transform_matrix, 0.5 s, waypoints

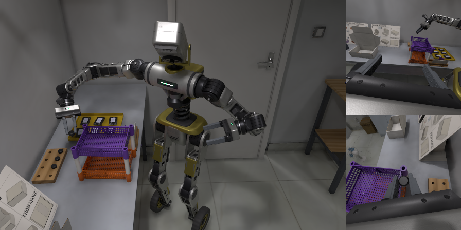R 501 -290 266, 46 54 -70, 77 -64 0, 26. L 274 310 345, 56 -79 -27, -83 -54 -14, 110. Base. Camera 1125 687 1070, -70 -45 -56, -54 84 -1
right matrix: 0.452 0.765 0.458 0.501 0.538 -0.644 0.544 -0.290 0.711 0.001 -0.703 0.266; gripper: 0.026
left matrix: 0.030 -0.831 0.556 0.274 -0.302 -0.538 -0.787 0.310 0.953 -0.144 -0.267 0.345; gripper: 0.110
base: 0.000 0.000 0.000

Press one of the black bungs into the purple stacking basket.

right matrix: 0.453 0.764 0.460 0.539 0.538 -0.646 0.542 -0.246 0.711 0.001 -0.703 0.241; gripper: 0.000
left matrix: 0.031 -0.831 0.556 0.274 -0.302 -0.538 -0.787 0.310 0.953 -0.143 -0.267 0.345
